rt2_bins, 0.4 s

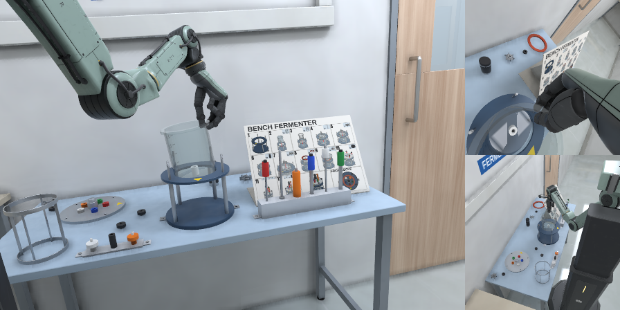R 419 451 305, -28 -11 -95, 92 25 -30, 0, tips 20 46 148, 31 65 150, 9 66 150, -14 51 67. Base. Camera 340 -532 439, 15 96 -24, 98 -18 -8

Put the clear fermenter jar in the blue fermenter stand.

0 133 130 123 127 135 129 255 129 127 128 128 128 128 128 127 127 128 128 128 128 128 128
